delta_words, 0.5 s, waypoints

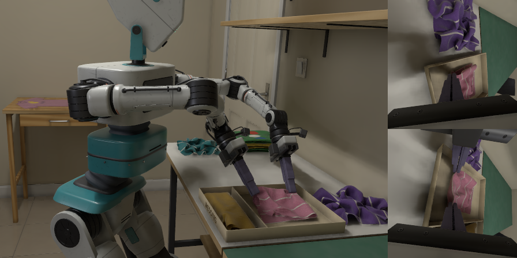R 213 473 1166, 47 74 -48, 18 -61 -77, 3. L 339 475 1197, 14 79 -60, 18 -62 -77, 2. Base. Camera 513, 1 23 97, 100 -5 0

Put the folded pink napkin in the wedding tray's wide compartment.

R down 5 away 4 tipaway 0 close 3 L left 1 down 5 away 3 close 2 B500500500
